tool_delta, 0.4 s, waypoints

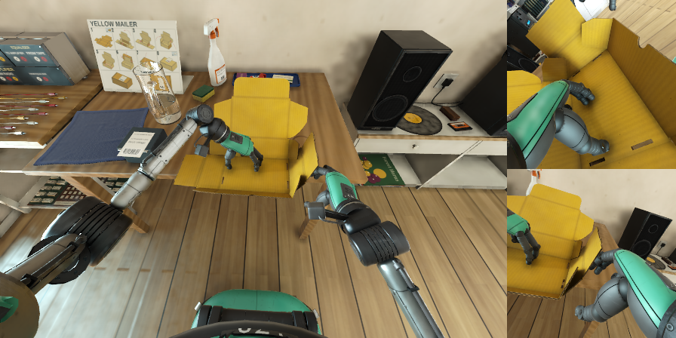R 154 433 266, -29 86 42, 31 -33 89, 68, tips 15 5 124, 23 89 125, 6 88 125, -10 41 66, -21 39 59. L -38 495 396, 1 100 1, -100 1 3, 75, tips 15 0 124, 24 -91 126, 6 -89 125, -10 -41 64, -21 -39 58. Base. Head 3 43. Camera 1261, -1 79 61, 100 1 0

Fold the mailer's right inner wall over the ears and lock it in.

R519493513480482517499t500500500i501499501m500499500r500499501l500500500 L501503515499501500499t500498500i500499500m500498501r500500500l500500500 B500500500
